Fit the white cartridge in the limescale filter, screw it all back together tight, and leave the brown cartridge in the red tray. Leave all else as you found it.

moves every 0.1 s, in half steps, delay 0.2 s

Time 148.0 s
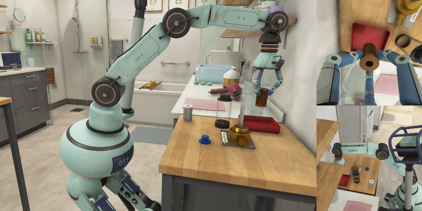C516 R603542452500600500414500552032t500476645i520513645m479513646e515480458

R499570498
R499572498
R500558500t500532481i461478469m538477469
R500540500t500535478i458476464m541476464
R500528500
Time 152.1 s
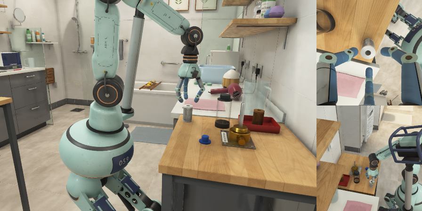C516 R533554469500600500409500542055t500465647i531518646m469518646e455452458

R500538500
R500528500
R500516500
hold
hold
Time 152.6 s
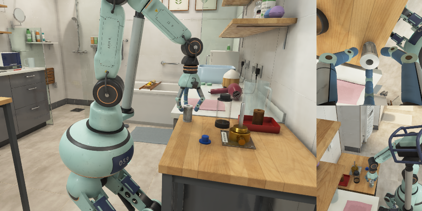C516 R534564469500600500409500542055t500465647i531518646m469518646e461452458

hold
Rt500505500i496498501m504498501
hold
Rt500505500i496498500m504498500
Rt500505500i495497500m505497500
Rt500505500i495497500m505497500
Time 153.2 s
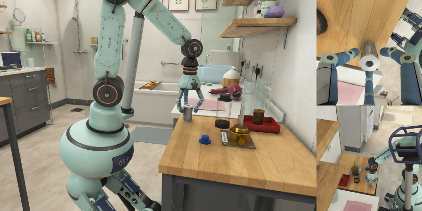C516 R534564469500600500409500542049t500468647i529517647m471516647e461452458

Rt500505500m505497500
Rt500505500i495497500m505497500
Rt500501500i499499500m502499500
Rt500510496i487492494m513493494
Rt500519491i476486486m524486486
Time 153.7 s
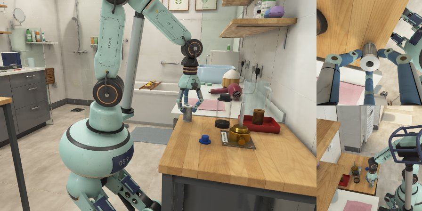C516 R534564469500600500409500542037t500475647i524514647m477513647e461452458

Rt500526486i468481479m532482479
Ri469482480m530482480
R500488500m529482481
R500470500t500524488
R502448496i469483480
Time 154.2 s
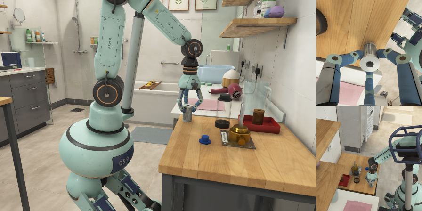C516 R534564469500600500409500542033t500477646i522512646m480513646e461452458

R508426490
R519418478500504500500
R533420463500508500500
R540426451498510501500
R543428447498510501500
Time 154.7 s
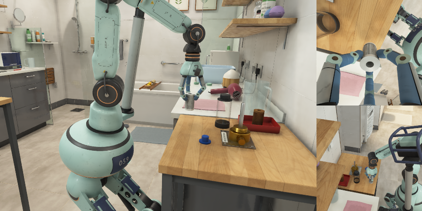C516 R536548467501600500410501543032t500477646i522513646m479513646e454452458

R546432445500512500500
R550440440500514500500
R556454434498518501500
R560464427498520501500
R562478426500522500500
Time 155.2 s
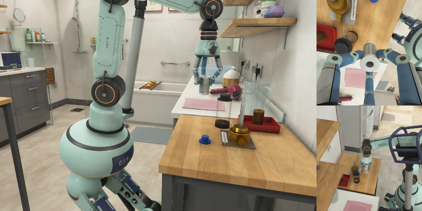C516 R548529452500600501415500552032t500477646i522513646m479513646e461452459

R563490423499522498500
R561496424497522499500i468484481m529481481
R560498429497522499500
R550502440499520498500
R534508460500514500500
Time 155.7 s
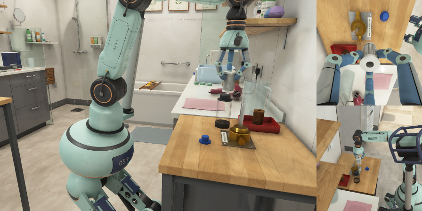C516 R564524431500600500427500569032t500477646i522513646m479512646e480457454

R518506479
R505502492499502498500
R500500500
hold
hold
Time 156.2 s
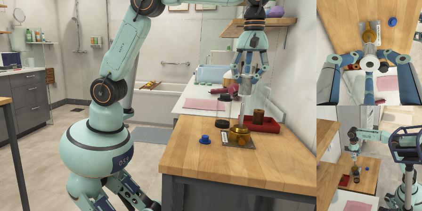C516 R573525422500600500435500576032t500477646i522513646m479512646e489462450

R500518500
R502532499
R502532499
R500526500
R498524501
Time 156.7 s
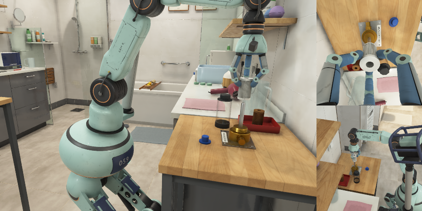C516 R573528422500600500435500576032t500477646i522513646m479512646e489462450

R500524500
R500530500
R500540500
R500546500
R500548500
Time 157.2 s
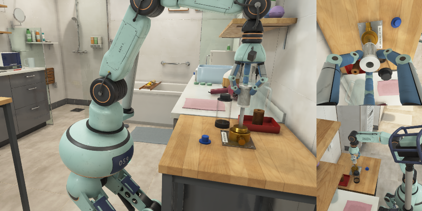C516 R573535422501600500435501576032t500477646i522513646m479512646e490463450

R500548500
R500546500
R501546502
R500546500
R500544500
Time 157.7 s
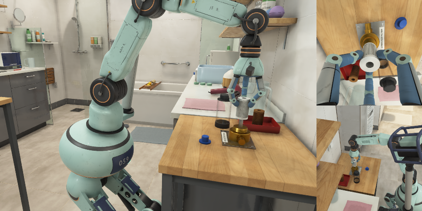C516 R573546422501600500435500576032t500477646i521513646m479512646e491464449

R498540501i470483481
R500526500
Ri470482481m530483481
R501510502
R501504502
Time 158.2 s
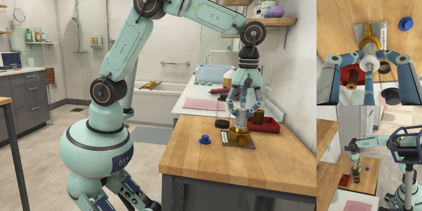C516 R573553422501600500435501576032t500477646i521513645m479512646e493464449

R500502500
R500498500
hold
hold
Rt500518491i476486487m524486487
R500498500t500506498i491495497m509495497
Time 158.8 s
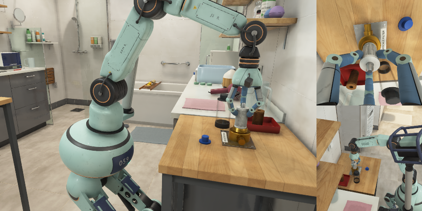C516 R573553422500600500435500576032t500477646i521513646m479512646e493464449

R500496500t500499500i501500500m499500500
R500492500t500497500i502502500m498501500
R500476500t500496500i504502500m496502500
R500458500500502500500t500493500i506503500m494504500
R496436500
R486426500499502503500i503501500m497502500
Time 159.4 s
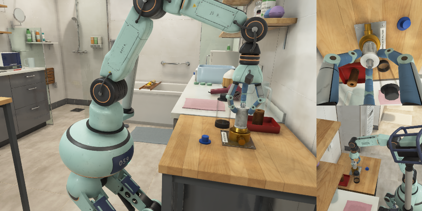C516 R573549422501600500435500576041t500472646i525515646m475514647e492464449

R454450494499504503500
R424486488500504500500
R411510485500504500500
R409528486501506502500
R417548488
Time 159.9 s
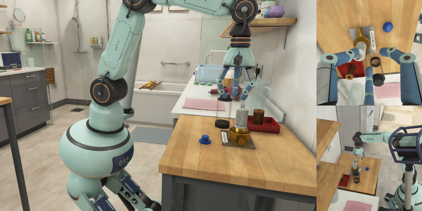C516 R561537420500600500438500578050t500467646i529516647m471516647e482459451

R430564490500504500500
R452574492498504501500
R473576495
R489562497
R496542500500502500500
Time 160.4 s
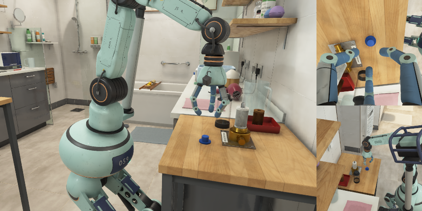C516 R542553417500600500441500581050t500467646i529516647m471516647e471455455

R498522501
hold
hold
hold
R501514497t500504500i496498500m505498500
R502528496
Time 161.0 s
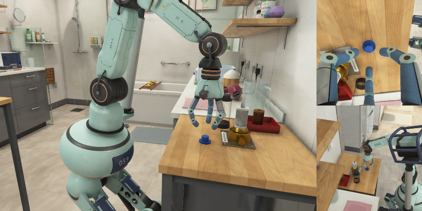C516 R541561417500600500442500581050t500467646i529516647m471516647e474456453

R501532497t500504500i496498500m504498500
R500528500t500503499i495497498m505497498
R500526500t500510497i486492495m513492495
R500524500t500503499i495497498m505497498
R500522500t500508498i490495497m510494497
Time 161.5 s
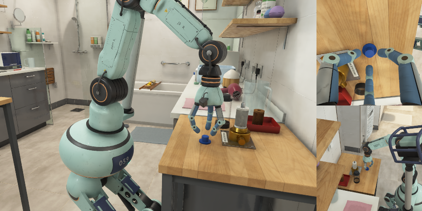C516 R542568416499600500442500581040t500472646i524514646m476514646e477457451

R500520500t500495502i507504503m493504503
R500514500
Ri509505503m490506503
R500500500i504502501m495503501
Rm498501500
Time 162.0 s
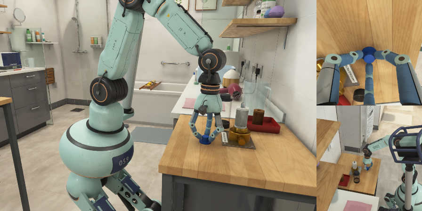C516 R542573416500600500442500581032t500475646i520512645m480511646e480458450

Rt500504500i496498500m504498500
hold
Rt500504500
Rt500504500i496498500m504498500
Rt500504500i496498500m504498500
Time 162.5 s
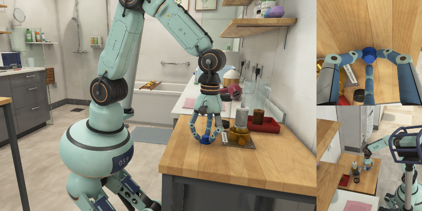C516 R542573416500600500442500581034t500476646i522512646m478513646e480458450

Rt500504500i496498500m504498500
Rt500504500i496498500m504497500
Rt500504500i496498500m504497500
Rt500499500i500499500m504497500
Rt500505497i493495496m507496496
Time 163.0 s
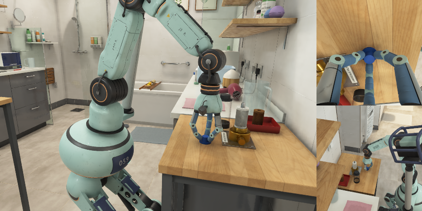C516 R542573416500600500442500581022t500481646i517510646m483510647e480458450

Rt500512494i485491491m515492491
Rt500513494
R500496500m513493493
R500480500500498500500
R500458500
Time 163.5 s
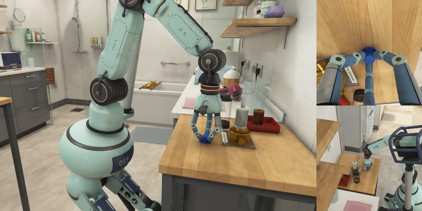C516 R542573416500600500442500581018t500483646i515508646m486508646e480458450

R500432500500498500500
R500414500500496500500
R501406502i485492492m513492492
R506400501502496499500t500513494i483491490m515491491
R524406504502494499500t500515493i481489489m517490489
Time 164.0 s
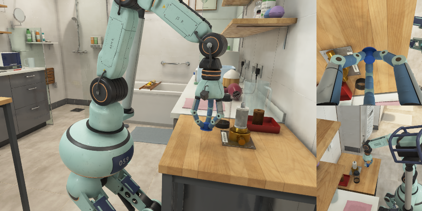C516 R542559416500600500440500580018t500483646i515509646m486508646e473455454

R546418506501494502500i480489488m518490488
R573442511501492502500
R589468515500490500500m518490489
R595490516500490500500
R589500515500490500500
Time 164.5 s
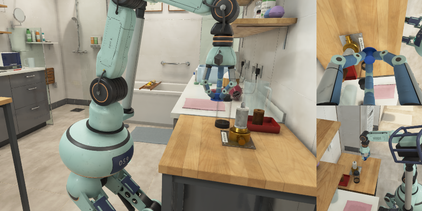C516 R551535418500600500436500577017t500484645i515509645m486508645e473455454

R571506512
R546504509501496497500
R522502505
hold
R500500500
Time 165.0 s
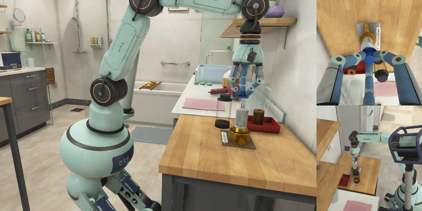C516 R572535422500600500430500572017t500484645i515509645m486508645e489462450

hold
R500502500
R500514500
R500526500
R500528500
R500524500
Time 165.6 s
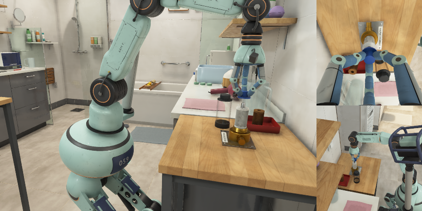C516 R572536422501600500430500572017t500484645i515509645m486508645e489462450

R500518500
R500518500
R500520500
R500524500
R500524500
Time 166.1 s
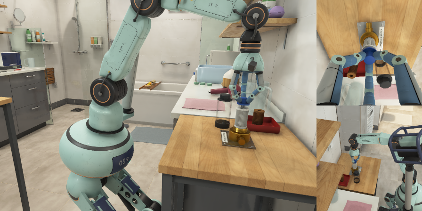C516 R573541422501600500430501572017t500484645i515509645m486508645e490463450

R499524498
R499518498t500515492i481488488m518492490
Rm519490489
R500510500
R500502500
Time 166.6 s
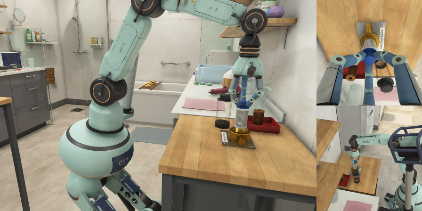C516 R573545422501600500430501572016t500484645i514509645m486507645e491463449

R500498500
R500496500
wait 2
R497496499t500507497i490494495m510495495
R499494498t500501500i499500500m501500500
R500494500t500498500i502501500m498501500
R500490500t500496500i503502500m497502500
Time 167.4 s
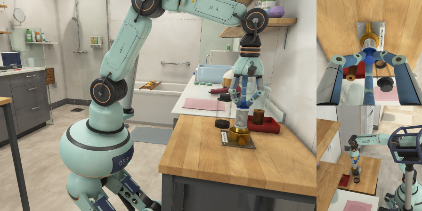C516 R573544422501600500430500572017t500484645i515509645m486507645e491463450

R498476501500498500500t500489500i509505500m491506500
R499460506500496500500t500483500i515508500m485510500
R495454529499492503500t500487501i511506501m488508501
R490458556499486503500t500494500
R488478578500482500500
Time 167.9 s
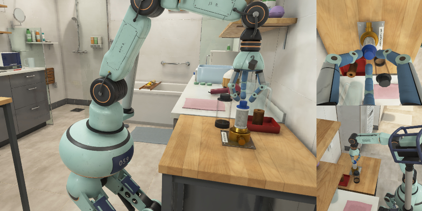C516 R572539422501600500429500570038t500472646i523514646m477512646e489462450

R485502592500482500500
R485512592501482502500
R488512583503482501500
R489510566502486499500
R493506542500492500500
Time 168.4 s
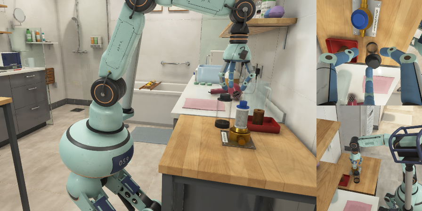C516 R569534443500600499419500559052t500466646i530517647m470517647e483458456

R497502521
hold
hold
R500500500
R498504501
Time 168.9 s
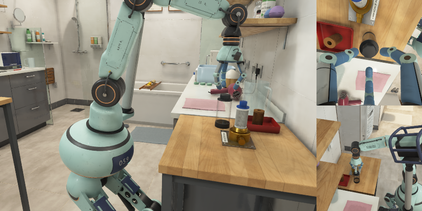C516 R567536454500600499415500553052t500466646i530517647m470517647e481457458

R499520503502500499500
R500536504502498499500
R502542503
R501538502
R500522500
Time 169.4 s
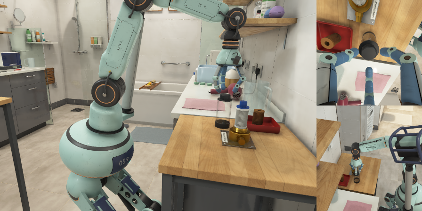C516 R567540454500600500415500552052t500466646i530517647m470517647e481458458

hold
R500500500
hold
Rt500504500i496497500m504498500
hold
Ri496497500m505498500
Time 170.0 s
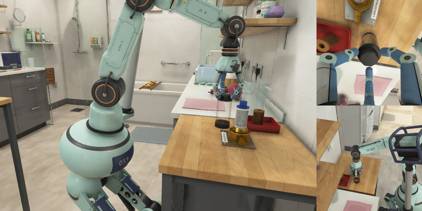C516 R567545455500600500415500552052t500466646i530517647m470517647e483458458

Rt500504501i495498500m504498500
Ri495498500m504497500
Rt500504500i495498500m504497500
Rt500506500i498499500m504497500
Rt500501500i500500499m505498500
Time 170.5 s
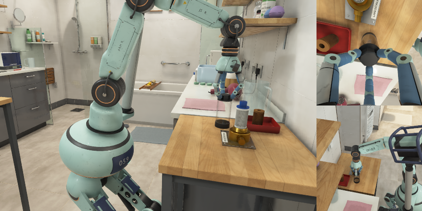C516 R567545455500600500415500552039t500472647i523514647m476514647e483458458

Rt500505498i494496497m506497498
Rt500512495i483489493m515491493
R500498500t500516493i478487490m519489490
R500480500m518489490
R500454500500502500500i481488490
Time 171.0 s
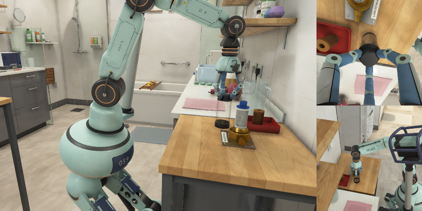C516 R567545455500600500415500552034t500474647i522513646m479512647e483458458

R500428500
R500408500500504500500t500516493i480488489m520490490
R502398499t500519492i477486487m522488488
R503396493500504500500t500521491i475485485m524487486
R505402473500506500500t500521490i473484484m526486485
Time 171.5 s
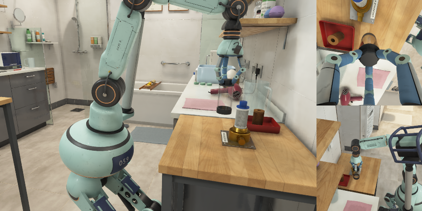C516 R567528455500600500416500554033t500475646i521513646m479511646e480457458

R507416451500506500500
R512444424501508502500
R517472407499510503500
R517492402498510501500
R514500409497508499500
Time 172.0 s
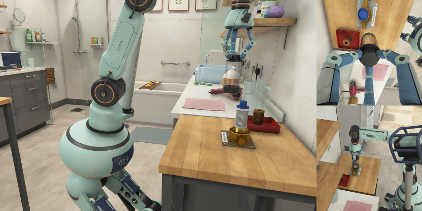C516 R569506441500600501419500559033t500475646i521513646m479512646e483458456

R510502430499506498500
R508504452500504500500
R504502476498502501500
hold
hold
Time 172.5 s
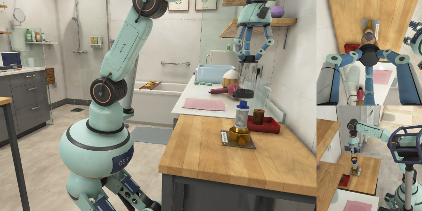C516 R573506422500600501423499564033t500475646i521513646m479512646e491464450

hold
R498518501
R497536502
R497544502
R498546501
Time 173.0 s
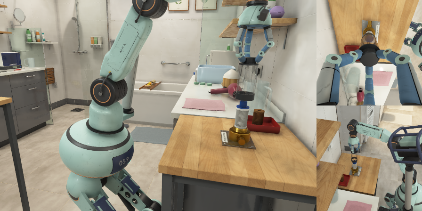C516 R572509422500600500423500564033t500475646i521513646m479512646e491463450

R500550500
R500550500
R500552500
R500550500
R500544500i474483484m526487484
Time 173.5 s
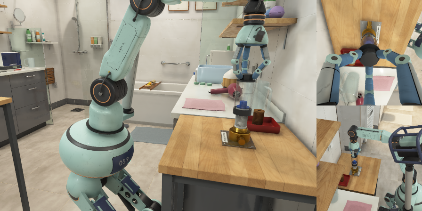C516 R572523422500600500423500564033t500475646i521513646m479512646e489462450

R500538500
R500528500
R500520500
R500514500
R500512500
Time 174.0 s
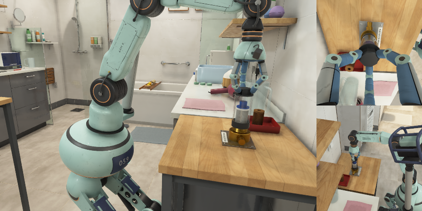C516 R572533422500600500423500564033t500475646i521513646m480512646e489462450

R500508500
hold
hold
R498506501500522500500t500523489i472483482m527486483
R498506501500548500500
R498506501500574500500i471483482
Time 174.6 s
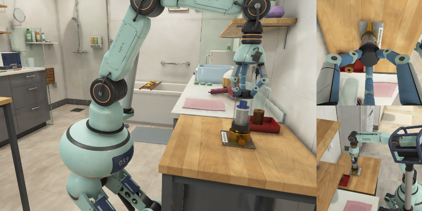C516 R572535422500600500423500564033t500475646i521512646m480512646e489462450

R497506499500594500500
R497506499501604502500
R497506499501604502500
R498506501500604500500
R497506502500604500500
